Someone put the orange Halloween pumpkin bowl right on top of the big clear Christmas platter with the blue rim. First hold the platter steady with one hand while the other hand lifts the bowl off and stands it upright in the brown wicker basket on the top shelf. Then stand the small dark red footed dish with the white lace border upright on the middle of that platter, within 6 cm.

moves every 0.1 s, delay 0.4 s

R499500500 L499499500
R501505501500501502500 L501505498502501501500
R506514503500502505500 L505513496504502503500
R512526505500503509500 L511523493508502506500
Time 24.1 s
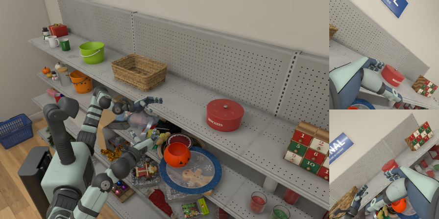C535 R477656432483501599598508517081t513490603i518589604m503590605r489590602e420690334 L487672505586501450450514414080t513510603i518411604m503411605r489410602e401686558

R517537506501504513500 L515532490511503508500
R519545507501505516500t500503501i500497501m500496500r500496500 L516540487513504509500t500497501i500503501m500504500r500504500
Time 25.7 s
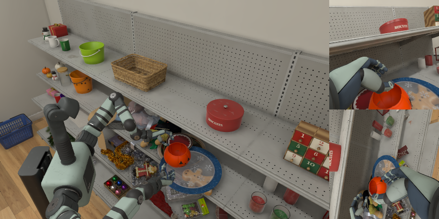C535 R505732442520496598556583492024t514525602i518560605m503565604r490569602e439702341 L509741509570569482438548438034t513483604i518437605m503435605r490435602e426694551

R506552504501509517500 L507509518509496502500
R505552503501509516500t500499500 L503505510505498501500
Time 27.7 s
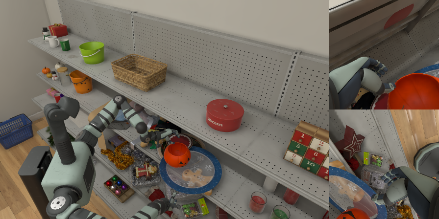C535 R512788446548514587493599488046t513510604i518569606m503569605r490569602e457723358 L516750524567574505440558445035t513484604i518437605m503437605r490436602e429697551

R498503508500502500500
R497506516501503500500
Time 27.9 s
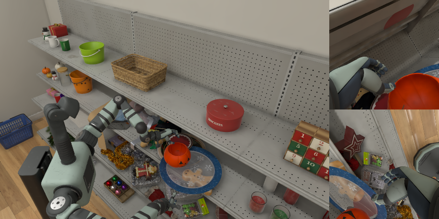C535 R512788446548514587493599487046t513510604i518569606m503569605r490569602e457723358 L516750524567574505440558445035t513484604i518437605m503437605r490436602e429697551

R497509526501503500500e509514520
R499510531500503499500t500502500i500498500m500498500r500498500e510514528
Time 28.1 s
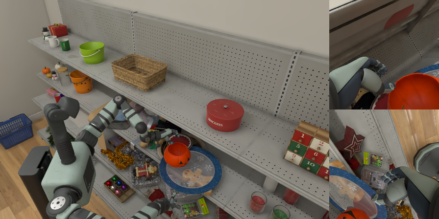C535 R512789447548514587493599487046t513510604i518569606m503569605r490569602e457723358 L516750524567574505440558445035t513484604i518437605m503437605r490436602e429697551

R504508529t500505500i500495500m500495500r500495500
R508504525500501500500t500505500r500495500
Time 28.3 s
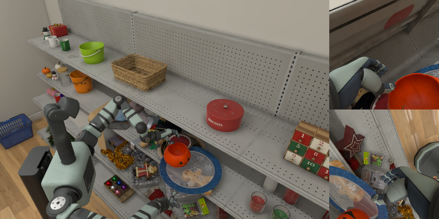C535 R512790450549514586493599488046t513510604i518569606m503569605r490569602e458724361 L516750523567574505440558445035t513484604i518437605m503437605r490436602e429697551

R508502519t500505500i500495500m500495500r500495500 L498499498
R506501513t500504500i500494500m500495500r500495500 L499500499500499500500r500501500
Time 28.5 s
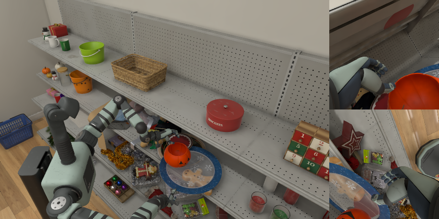C535 R512792457551514585493599488046t513510604i518569606m503568605r490568602e460727366 L516750524567574505440558445035t513484604i518437605m503437605r490436602e429697551

R503500505t500504500i500494500m500495500r500495500 L503506504500496500500
Rt500504500i500494500m500495500r500495500 L509513510500494500500t500498500i500502500m500502500r500502500
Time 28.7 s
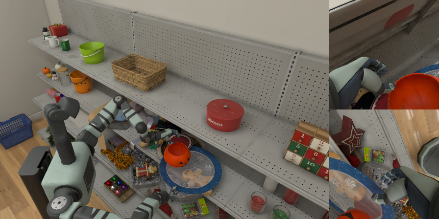C535 R515794464552514584493599488038t513514605i518565606m503564605r490564602e462729372 L516750524567574505440558444035t513484604i518437605m503437605r490436602e429697551

Rt500504500i500494500m500495500r500495500 L514520512501493500500t500497500m500501500r500502500
R499499499t500504500i500494500m500496500r500495500 L516524512501494500500t500491499i500505500m500502500r500503500e518516492
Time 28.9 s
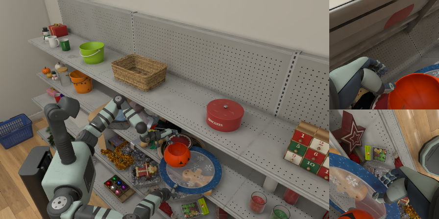C535 R516794467552514584493599488032t513516605i518561606m503561605r490561602e463729376 L516751524567574506441558444035t513484604i518437605m503437605r490436602e430697550

Rt500504500i500493500m500495500r500495500 L515524509500496500500t500498500i500502500m500502500e514514494
Rt500505500i500493500m500495500r500495500 L512520506t500498500i500502500r500504500
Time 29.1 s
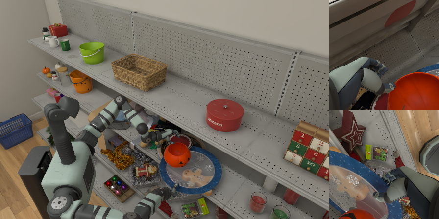C535 R516794466552514584493599488028t513518605i518558606m503559605r490559602e463729376 L518753526566574508443557441034t513484604i518437605m503437605r490437602e432699549

Rt500505500i500493499m500495500r500495500 L509516502t501492499i500506499m500504500r500506500
Rt500505500i500493499m500495500r500495500 L507513500t500499500i500503500m500502500r500503500
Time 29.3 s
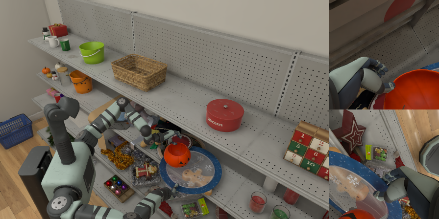C535 R516794466552514584493599488022t513520605i518555606m503556605r490556602e463729376 L522759529566574512446558439030t513481604i518439605m504438605r490439602e436702547

Rt500505500i500494500m500495500r500494500 L504506499t500498500i500503500m500505500r500503500
Rt500501500i500495500m500495500r500494500 L500502499t500498500i500501500m500501500
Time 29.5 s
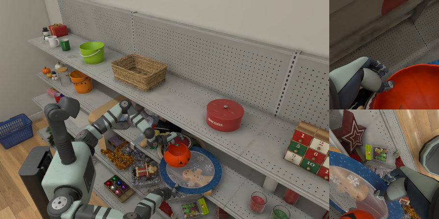C535 R516794466552514584493599488017t513523605i518551606m503553605r490553602e463729376 L525764531565574513447557438027t513480604i518441605m504440605r490440602e438704546

Rm500495500r500494500 Lt501488497i500507498m500503499
Rm500495500 Lt499500500i500502500m500502500r500502500
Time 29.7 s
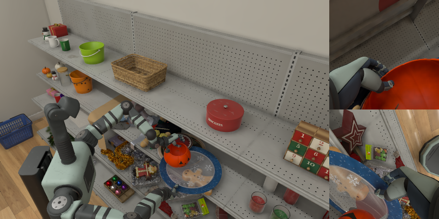C535 R516794466552514584493599488009t513526605i518545605m503549605r490549602e463729376 L527767531566574513447558438020t513476604i518444605m504442605r490444602e440705545

Rt500505499i500498499m500500499r500496500 Lt499500501i500503501m500504500r500505500
Rt501513497i499494498m500500499r500495500 Lt499502502m500504501r500505500
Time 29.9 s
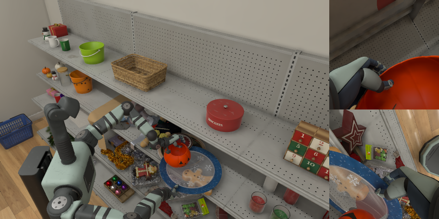C535 R516794466552514584493599488006t513526605i518544606m503547605r490546603e463729376 L528767531566574513447558438019t513476604i518445605m504444605r490445602e440705544

Rt502520493i499491496m500498498 Li500504500m500504500r500505500
Rt502523491i499488495m500496498 Lt500497500i500506500m500505500r500505500
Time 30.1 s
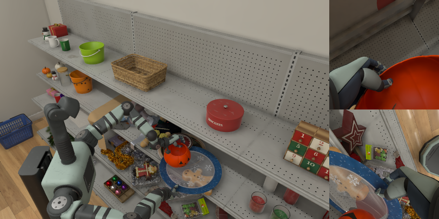C535 R516794466552514584493599488004t513526605i518542605m503544605r490543603e463729376 L527767531566574513447558438010t514470603i518449604m504445605r490445602e440705544

Ri499488494r501495497 Lt500496500i500506500m500505500r500505500
Rt502522491i499487494m500497499r501494497 Lt500496500i500505500m500505500r500505500
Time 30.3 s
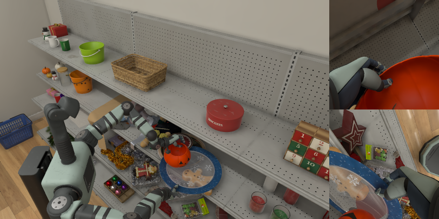C535 R516794466552514584493599488001t513529605i517540605m503544604r489540603e463729376 L527767531566574513447558438012t513473604i518449606m504448605r490450602e440705544

Lt500496500i500501499m500505500r500505500
Lt500496500m500505500
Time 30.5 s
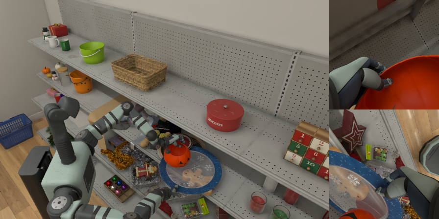C535 R516794466552514584493599488000t513530604i517540605m503542603r489541604e463729376 L527767531566574513447558438009t513472604i518451605m504450605r490452602e440705544

Lt500497499i500504499m500501500r500503500
Lt501489496i499509497m500501498r500503500
